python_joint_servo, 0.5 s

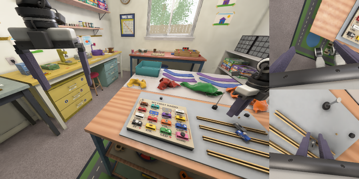R joints 83 89 -70 83 -92 102 -5, 368 -601 72, 1 0 -100, -2 -100 0, 26. L joints 139 19 -121 70 -44 97 -140, 487 147 277, 0 0 -100, 0 -100 0, 128. Torso joints 199. Base. Camera 157 -20 430, 83 -19 -53, -22 -97 0
right.servo_j([1.444, 1.549, -1.226, 1.452, -1.604, 1.780, -0.082])
right.gripper.move(0.026)
left.servo_j([2.431, 0.339, -2.117, 1.221, -0.767, 1.699, -2.435])
left.gripper.move(0.128)
torso.move(0.199)
base.move(0.000, 0.000, 0.000)

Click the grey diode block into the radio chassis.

right.servo_j([1.409, 1.728, -1.235, 1.615, -1.536, 1.742, -0.087])
left.servo_j([2.431, 0.339, -2.117, 1.222, -0.768, 1.699, -2.435])
